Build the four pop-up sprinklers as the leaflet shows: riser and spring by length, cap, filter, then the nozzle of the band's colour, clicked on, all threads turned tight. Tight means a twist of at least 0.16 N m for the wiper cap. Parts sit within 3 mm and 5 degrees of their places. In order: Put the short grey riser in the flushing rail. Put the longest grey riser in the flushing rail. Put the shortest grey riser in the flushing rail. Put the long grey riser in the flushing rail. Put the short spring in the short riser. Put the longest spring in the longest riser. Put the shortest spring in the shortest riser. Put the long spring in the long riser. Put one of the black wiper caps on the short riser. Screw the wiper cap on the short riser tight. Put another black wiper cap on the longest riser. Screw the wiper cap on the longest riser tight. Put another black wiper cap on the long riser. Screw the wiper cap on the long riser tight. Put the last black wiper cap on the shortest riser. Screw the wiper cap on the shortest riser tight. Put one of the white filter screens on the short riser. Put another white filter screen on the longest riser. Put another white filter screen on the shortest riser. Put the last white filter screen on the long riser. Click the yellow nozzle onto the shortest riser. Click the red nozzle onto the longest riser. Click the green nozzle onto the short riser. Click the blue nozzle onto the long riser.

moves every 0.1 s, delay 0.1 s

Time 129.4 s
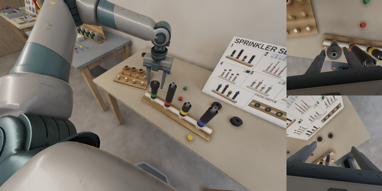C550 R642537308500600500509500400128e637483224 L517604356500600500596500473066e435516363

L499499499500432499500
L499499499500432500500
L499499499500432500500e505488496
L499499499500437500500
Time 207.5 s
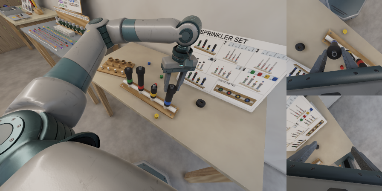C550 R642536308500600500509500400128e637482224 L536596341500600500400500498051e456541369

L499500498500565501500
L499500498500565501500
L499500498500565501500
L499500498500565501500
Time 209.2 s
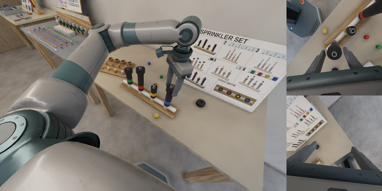C550 R642536308500600500509500400128e636482224 L536596341500600500474500597066e457545369

L499499500500439500500
L499499500500436500500
L499499500500435500500e501493499
L499499499500435500500
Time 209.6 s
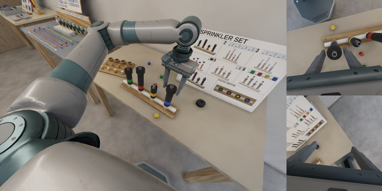C550 R642536308500600500509500400128e636482224 L536596341500600500421500561066e457543369

L499499499500435500500
L499499499500435500500
L499499499500435500500
L499499499500435500500e501491499
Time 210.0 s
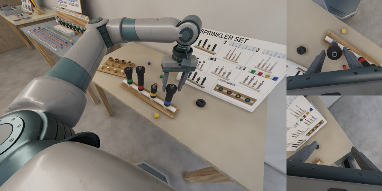C550 R642536308500600500509500400128e636482224 L536596341500600500401500488066e456540369

L499499499500435500500
L499499500500435500500
L499499500500435500500
L499499500500435500500
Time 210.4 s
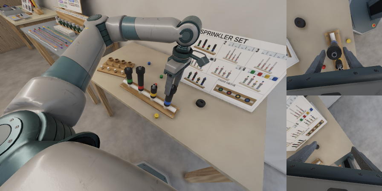C550 R642536308500600500509500400128e636482224 L536596341500600500437500422066e456538369

L499499499500435500500
L499500499500435500500e500492499
L499499499500435500500
L499499499500435500500
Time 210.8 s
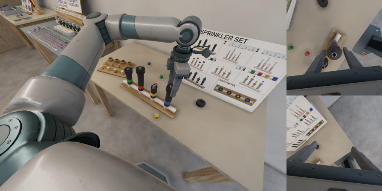C550 R642536308500600500509500400128e636482224 L536596341500600500510500400066e456536368

L499499499500435500500
L499499500500435500500e499492499
L499499500500435500500
L499499499500435500500
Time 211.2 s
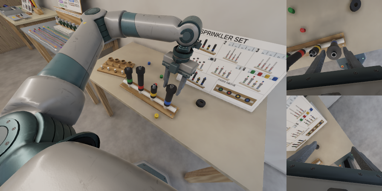C550 R642536308500600500509500400128e636482224 L536596341500600500577500436066e456532368

L499499499500435499500
L499499499500436499500e500491498
L498499500500436500500
L499499499500435500500
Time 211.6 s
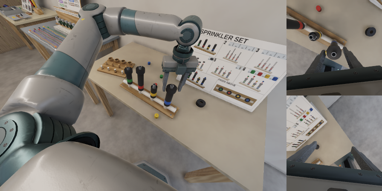C550 R642536308500600500509500400128e636482224 L536596341500600500600500508066e455529368

L499499499500435500500
L499499499500446499500
L499499500500467499500
hold
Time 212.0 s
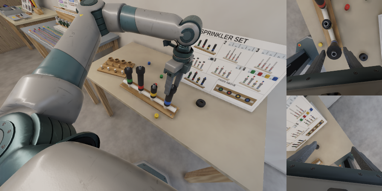C550 R642536308500600500509500400128e636482224 L536596341500600500568500573066e455526367

hold
hold
hold
L499499499500500500478
hold
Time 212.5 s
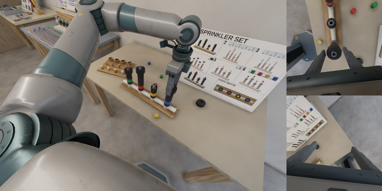C550 R642536308500600500509500400128e636482224 L536596341500600500559500581066e455526367

hold
hold
L499500499500512500500
L499500499500534500492e501504501
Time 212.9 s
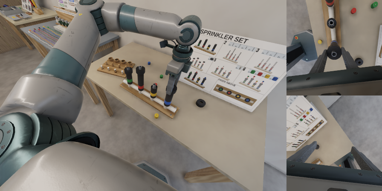C550 R642536308500600500509500400128e636482224 L536596341500600500561500579051e455526367

L499500499500553500500
L499500499500563500500
L499500499500566500500
L499500499500567500500
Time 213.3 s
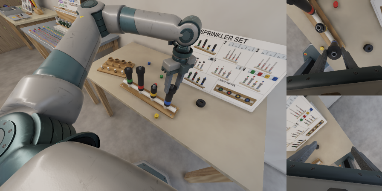C550 R642536308500600500509500400128e636482224 L536596341500600500594500534051e455528367

L499500499500567500500e501511502
L499500500500567500500
L499500499500567500500
L499500499500568500500e503509501
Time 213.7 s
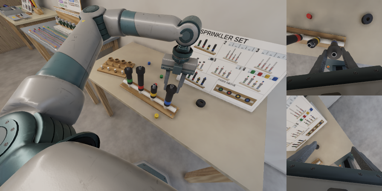C550 R642536308500600500509500400128e636482224 L536596341500600500590500456051e455531368

L499500499500568500500
L499500499500567500500
L499500499500567500500
L499500499500567500500
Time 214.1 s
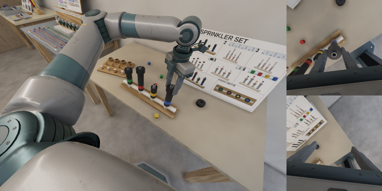C550 R642536308500600500509500400128e636482224 L536596341500600500531500405051e456534368

L499500499500567500500e501508501
L499500499500567500500
L500500499500567500500
L499500499500568500500
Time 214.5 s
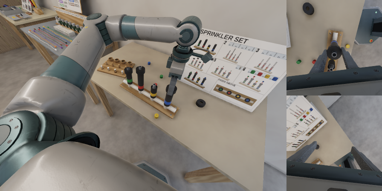C550 R642536308500600500509500400128e636482224 L535596341500600500454500411051e456537369

L499500499500568500500
L499500499500568500500e500507501
L499500499500567500500
L499500499500567500500
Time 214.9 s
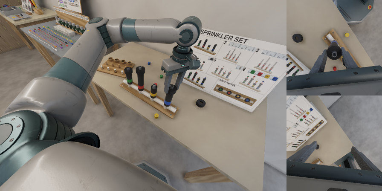C550 R642536308500600500509500400128e636483224 L535597341500600500404500472051e456540369

L499500499500567500500
L499500499500567500500
L499500499500561500500
L499500499500549500500
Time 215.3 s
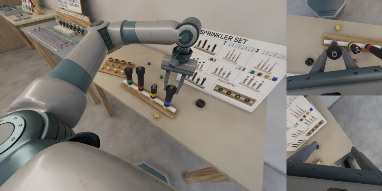C550 R642537308500600500509500400128e637483224 L536597341500600500413500549051e457543369

L499500499500539500500
L499500499500533500500e500501500
L499500499500531500500
L499500499500531500500
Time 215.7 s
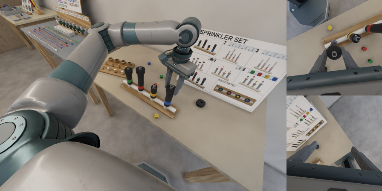C550 R642536308500600500509500400128e637482224 L536597341500600500445500584051e457544369

L499500499500527500500
L499499499500498500500
L499499499500488500504
hold
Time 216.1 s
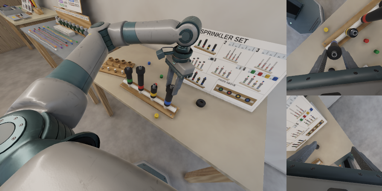C550 R642536308500600500509500400128e636482224 L536596341500600500461500592050e457544369

hold
hold
L499499500500499500516
hold
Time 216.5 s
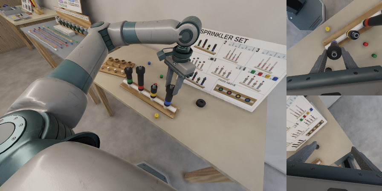C550 R642536308500600500509500400128e636482224 L536596341500600500455500590064e457544369

L499498500
L499488499
L499476499e500481499
L502469499500499500500e502467497
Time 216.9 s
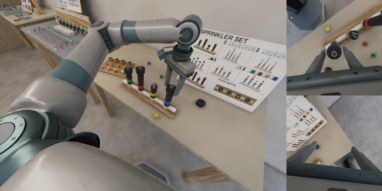C550 R642536308500600500509500400128e636482224 L536595341500600500455500589066e457543369

L505470500500496500512e504466496
L518483502500487500500
L533497504500477499500
L548511506500468500500
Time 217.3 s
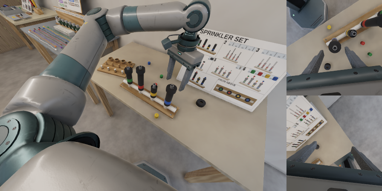C550 R642535308500600500509500400128e636482224 L539586341500600500447500585078e459533368

L557519507500461500500
L561524507500458500500
L562527506501456499500e554510487
L561531506501456499500e555511484
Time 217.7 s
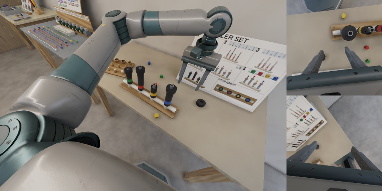C550 R642536308500600500509500400128e636482224 L558592343499600499415500553078e475534365

L559533507501456499500e554514482
L556538507501456499500
L553543507501456499500
L545550505501456499500
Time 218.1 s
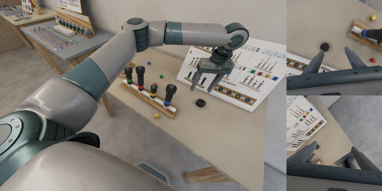C550 R641536308500600500509500400128e636482224 L579604346499600499400499504078e493538359

L536554504501457499500
L522551503502464499500
L512543502501473499500
L504528501501484499500
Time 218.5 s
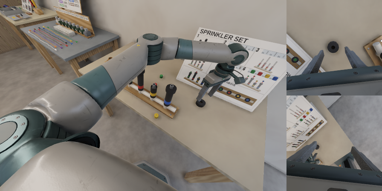C550 R641536308500600500509500400128e636482224 L591622347499600499409499458078e505549353

L500514500501492499500
hold
hold
hold
